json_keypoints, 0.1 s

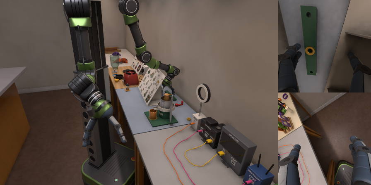R 461 -518 310, 36 -36 -86, -89 -42 -19, 126, tips 0 -75 146, 12 74 147, -12 74 147. L 291 517 29, 3 3 -100, -69 -72 -4, 124, tips 0 71 146, 12 -70 147, -12 -70 147. Base. Camera 833 -878 745, -47 77 -43, 86 52 0
{"right": {"points": [418.4, -474.1, 412.9, 525.9, -487.0, 323.4, 396.3, -548.7, 295.9], "thumb": [0.0, -74.9, 145.6], "index": [11.5, 73.6, 146.7], "middle": [-11.5, 73.6, 146.7]}, "left": {"points": [287.3, 512.9, 148.9, 241.4, 464.7, 25.8, 340.9, 568.4, 32.2], "thumb": [0.0, 71.0, 145.6], "index": [11.5, -70.0, 146.6], "middle": [-11.5, -70.0, 147.0]}, "base": [0.0, 0.0, 0.000]}

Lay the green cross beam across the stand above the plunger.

{"right": {"points": [418.2, -474.2, 412.9, 525.7, -487.1, 323.3, 396.1, -548.8, 295.9]}, "left": {"points": [287.2, 512.7, 144.3, 241.2, 464.1, 21.4, 340.6, 567.7, 27.3], "thumb": [0.0, 70.4, 145.6], "index": [11.5, -69.9, 146.7], "middle": [-11.5, -69.9, 147.1]}, "base": [0.2, 0.1, 0.000]}
